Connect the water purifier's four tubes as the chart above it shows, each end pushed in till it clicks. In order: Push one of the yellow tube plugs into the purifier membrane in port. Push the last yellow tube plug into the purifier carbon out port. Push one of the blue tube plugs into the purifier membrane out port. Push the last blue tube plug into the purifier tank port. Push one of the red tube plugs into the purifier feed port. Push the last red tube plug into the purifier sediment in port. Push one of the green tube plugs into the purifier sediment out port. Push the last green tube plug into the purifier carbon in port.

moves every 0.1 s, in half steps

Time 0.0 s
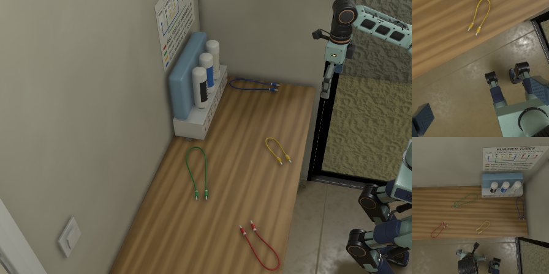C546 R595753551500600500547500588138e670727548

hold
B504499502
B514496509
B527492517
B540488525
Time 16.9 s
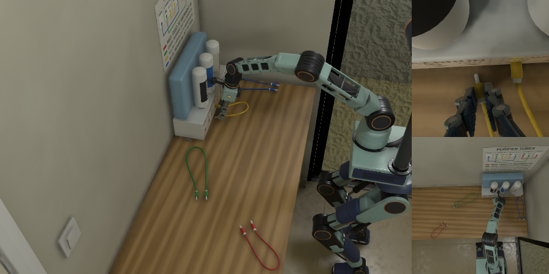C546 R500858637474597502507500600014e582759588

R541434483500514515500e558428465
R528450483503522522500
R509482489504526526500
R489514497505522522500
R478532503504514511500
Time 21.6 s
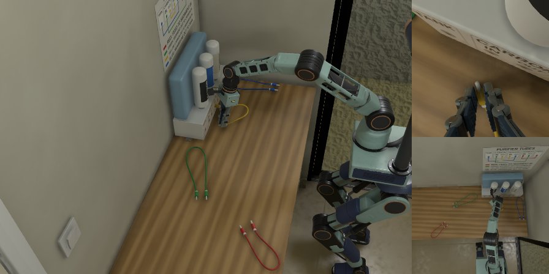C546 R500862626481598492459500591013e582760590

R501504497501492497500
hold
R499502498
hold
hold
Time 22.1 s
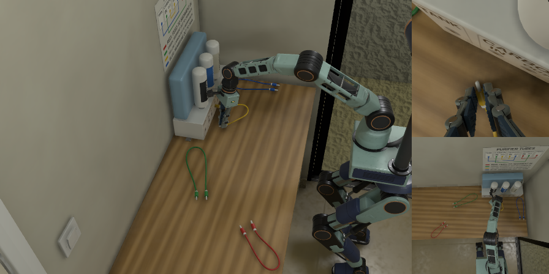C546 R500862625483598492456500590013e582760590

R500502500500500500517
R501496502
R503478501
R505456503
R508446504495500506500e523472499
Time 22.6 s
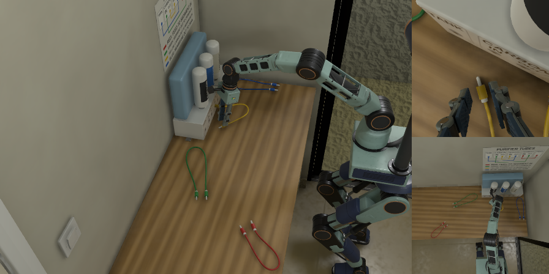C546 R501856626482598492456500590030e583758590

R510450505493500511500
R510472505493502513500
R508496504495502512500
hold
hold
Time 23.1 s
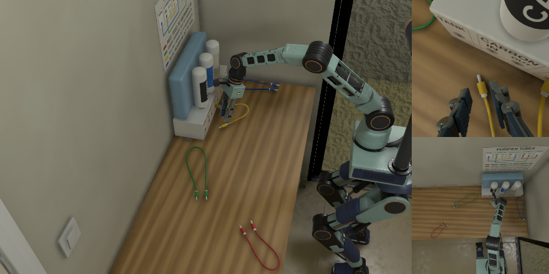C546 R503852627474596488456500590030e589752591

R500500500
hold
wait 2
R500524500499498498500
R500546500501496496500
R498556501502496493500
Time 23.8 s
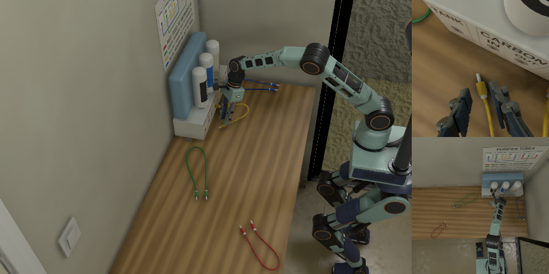C546 R503858627477596487455501589030e587754592

R498548501505496494500
R500534500503498497500
R500518500501498497470
R500506500
R500502500500500500500
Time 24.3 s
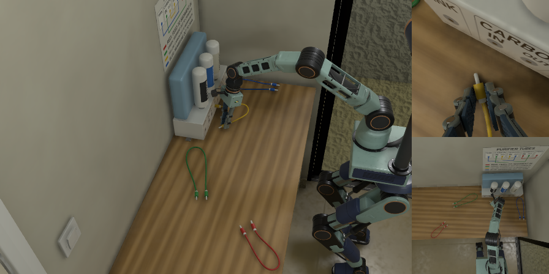C546 R503865627480597489453500588015e583758592

hold
hold
hold
R500498500
R500482500
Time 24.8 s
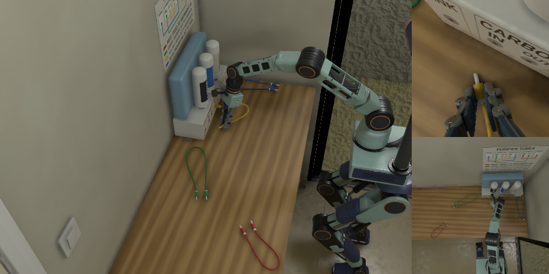C546 R503864627479597489453500588014e584758592

R501460502500504500500
R504442505501516502500
R505438509499530503500
R506452513499542503500e519476473
R506474513499548503500e511484469
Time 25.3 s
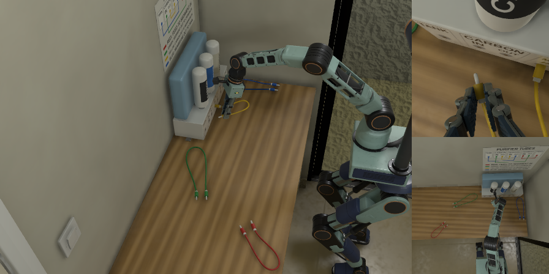C546 R504851629475597494477500597014e588752589

R506488513499552504500e509488470
R507490517501552504500e507490470
R504498518501548504500e500498473
R495508516501542502500
R486524515501532502500
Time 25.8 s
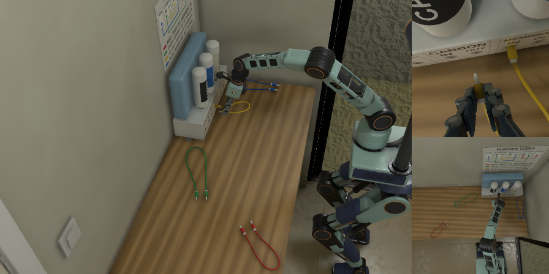C546 R504851633472596505521501598014e589751581

R476534512501520502500
R478532509
R485522505
R494510502
R498502501
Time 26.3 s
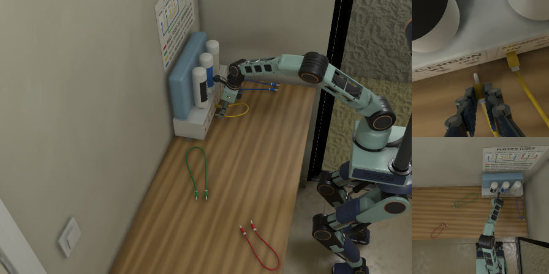C546 R500857635472596507527500596014e584756582

R500500500500502500500
hold
hold
R490500503
R481500506
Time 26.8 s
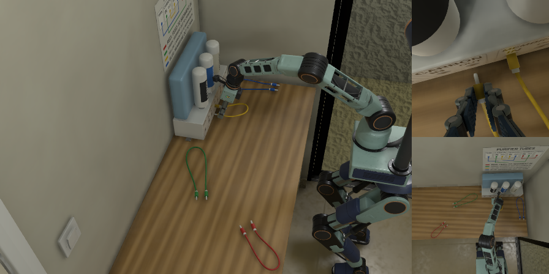C546 R499857635472596508528500596014e584757582

R479500507
R481500506501502502500
R481500506
R479500507
R477500507
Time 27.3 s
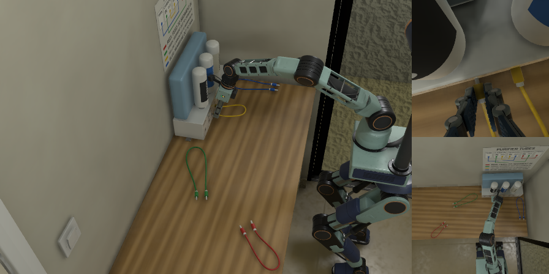C546 R494857637472596508528501596014e581761583

R477500507501500504500
R475500508
R471500509
hold
hold
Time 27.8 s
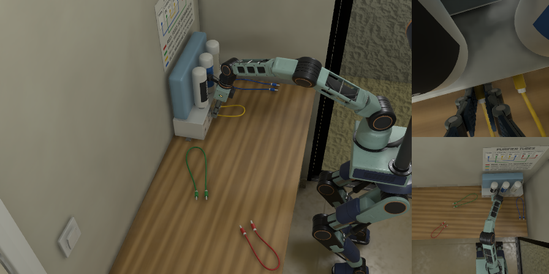C546 R492857637473596507528501596014e579763585

R489500506
R497500503
R503500501503500501500
R506498500
R508498499
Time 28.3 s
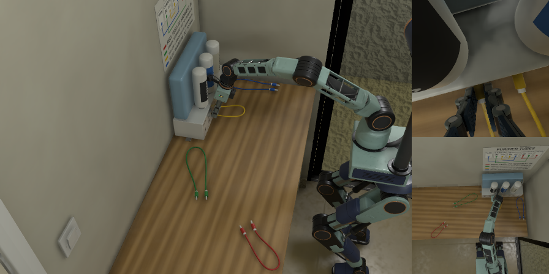C546 R492857637471595508528500596014e580762584

hold
hold
R504500499499500498516
R502496499500500500500
R508480498
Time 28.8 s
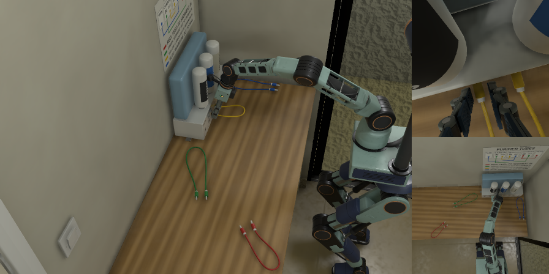C546 R493856637471595508528500596030e580761584

R522460495500504500500
R540442500500518500500e529462472
R554438510500532500500e532460463
R553458521500546500500
R548480531500558500500
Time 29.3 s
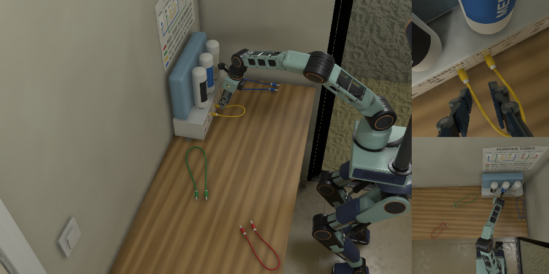C546 R504844640474595516553500585030e588752577

R543496537500562500500
R541500537500562500500
R541500537500562500500
R541500535501562497500
R542498535502562499500
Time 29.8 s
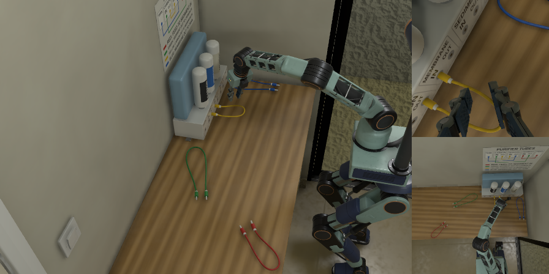C546 R516843650487595528591500541030e585755571

R540500533502560499500e477532486
R543500537500560500500e473536494
R541500535500560500500
R543500537502562499500
R541500535502562499500
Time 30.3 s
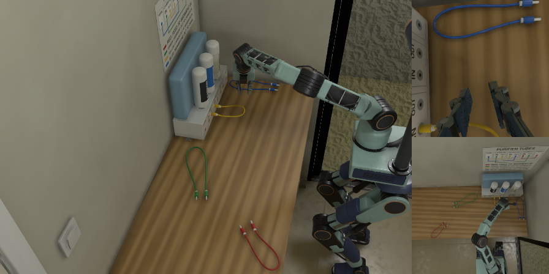C546 R527843660505595531599500485030e579764570

R541500535500560500500
R542500535500562500500
R542500533500560500500
R540500533501560497500
R541500535501560497500
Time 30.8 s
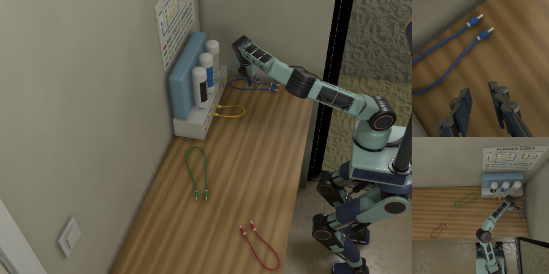C546 R538843669522595524574500433030e574772580

R541500535500560500500e486532555
R542498535500562500500
R542500533500560500500
R540500533500560500500
R542500535500562500500
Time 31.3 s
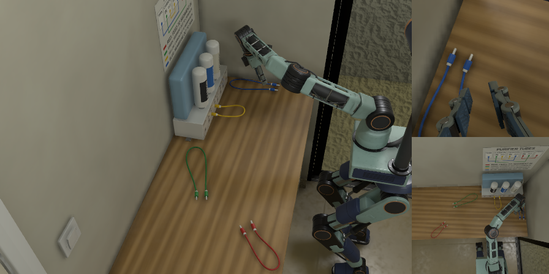C546 R548842678531595510531500405030e572779596

R540502533500560500500
R539502532500560500500
R539504532500558500500
R534512529500552500500
R526530521500538500500e506526540
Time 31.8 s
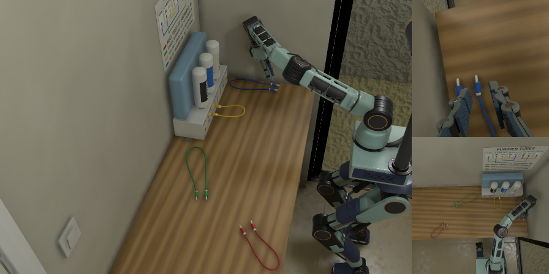C546 R559844687532594491473500404030e576783614

R517544515500526500500
R509542508500514500500
R503528503
R500514500
hold
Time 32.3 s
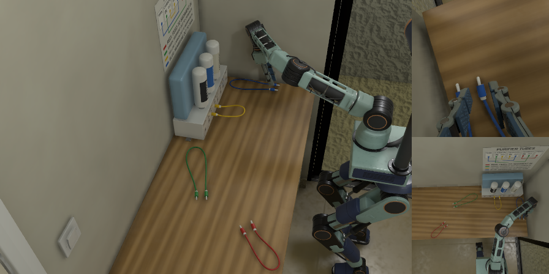C546 R561852688531594488464500407030e576788617

R500500500
hold
R500504500
R499522503499500498500
R499544503499500496500
R499552503498500494500
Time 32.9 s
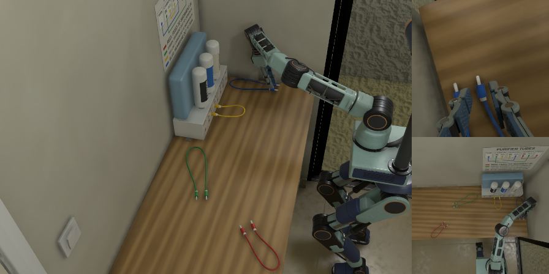C546 R561859689533594487465500406030e575791618

R496546501498500494500
R498532501
R500520500499500498470
R500508500
hold
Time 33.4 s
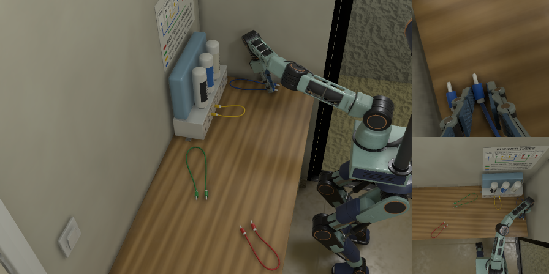C546 R560865689535593486465500406017e575796620

hold
hold
hold
R501498502
R502478499
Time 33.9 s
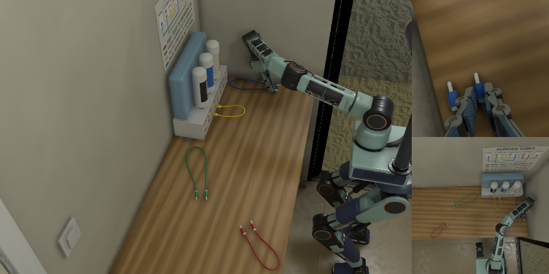C546 R560864689535593486465500406013e575796620

R502454493501496502500
R511436469501480504500e484452436
R522430443501464504500e475438388
R528444418503452503500
R535462405501442502500
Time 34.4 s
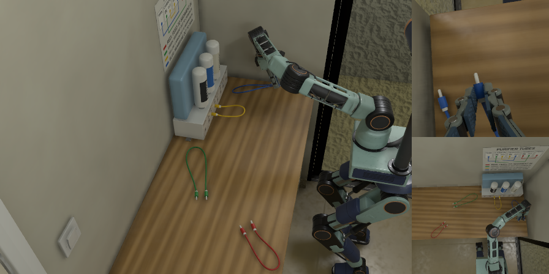C546 R566849675533594498493500400013e572782599

R537472398499438503500
R534476401499438503500
R524482404499438503500e547436370
R513486410498438501500e554446386
R499492418497438499500e558452404
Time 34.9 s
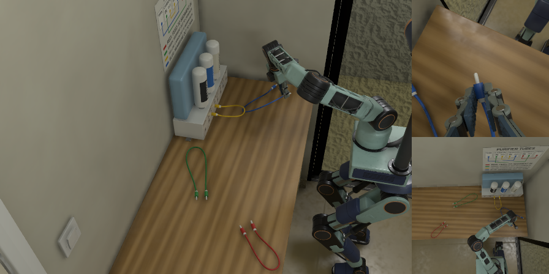C546 R572844650525596515549501413013e581763561

R490494423497438499500e564456417
R483498428497438499500e566460429
R480500429499438498500
R475500428499438498500
R475500428498440501500
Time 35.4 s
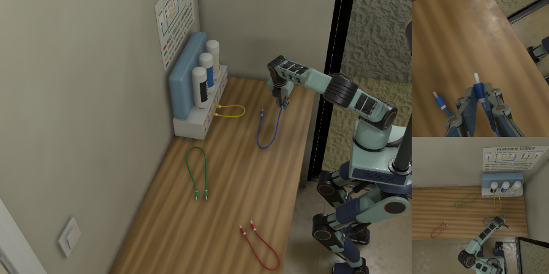C546 R567844630514595527589500455014e600752542

R478500429498440501500
R478500429498440501500
R478500429499440498500
R477500428499438498500
R478500429498440501500
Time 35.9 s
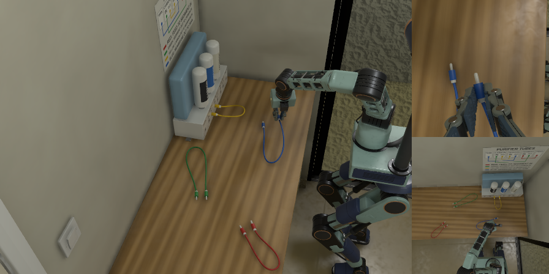C546 R561844611497595530599500511014e620742536

R478500429498440501500
R477500428498440501500
R477500428498438501500e551472522
R478500431497440499500e543474528
R475500434500440500500e535474544
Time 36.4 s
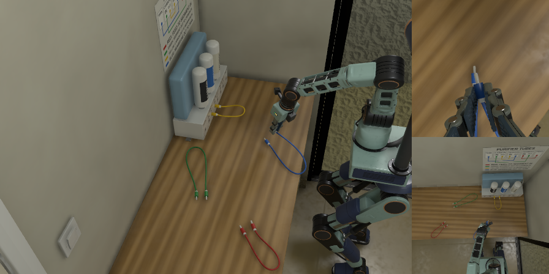C546 R555844592482596523577500563014e635734541

R466502458500440500500
R457502489498442501500
R451502537497460499500e457488556
R451504576498476501500e439502540
R449506596500484500500e429510541
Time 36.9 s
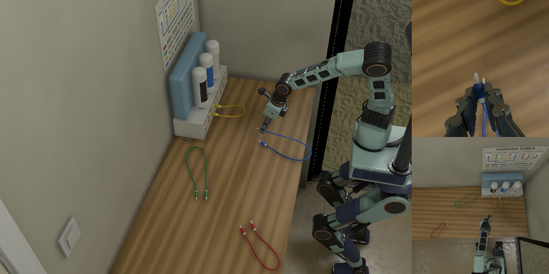C546 R543845598475596513547500588014e629730555

R451504604501488502500e429516541
R450504606501490502500e425520541
R447506611501490502500
R448506613500490500500
R448506613501490502500
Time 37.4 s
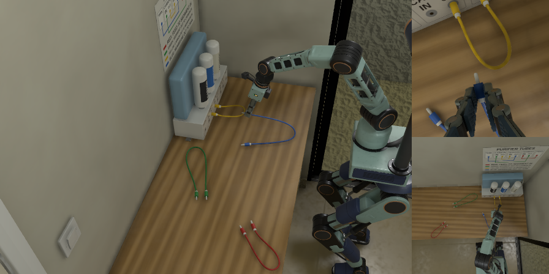C546 R529846627474596510538500593014e608737568

R447504611501490502500
R447504611501490502500
R447510603501492502500
R448518594501492502500
R450528575503494501500e449558552
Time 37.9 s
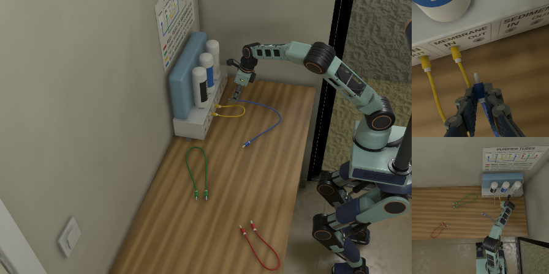C546 R514849655473596507529501596014e590750588

R457536549503496501500e458552534
R467536527
R477528514
R489516504
R496506499
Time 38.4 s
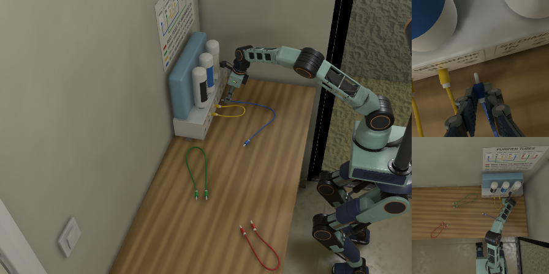C546 R507857660472596508528500596014e583760594

hold
hold
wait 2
R488498502501498502500
R478496505
R477498507
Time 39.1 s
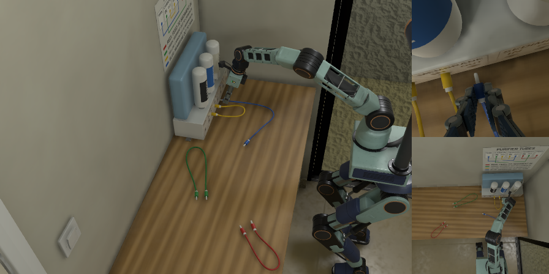C546 R505856661472596508527500596014e582761595

R481500506
R481500506
R478500505
R477498507
R477498507501500504500
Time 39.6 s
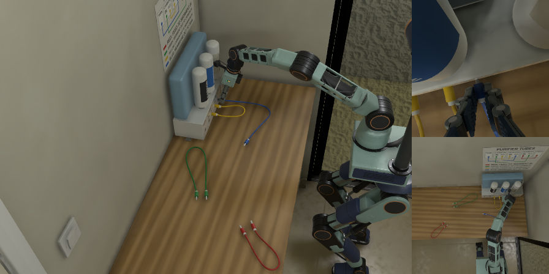C546 R500856662473596508527500596013e579766597

R477498507
R473498508
R477498505
hold
R489498504
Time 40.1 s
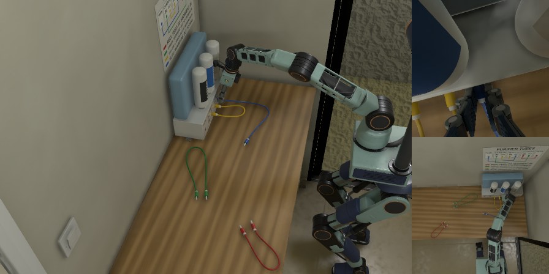C546 R499856663473596507527501596013e578768599

R498498501
R504498499503500503500
R508498498
R508498498
hold
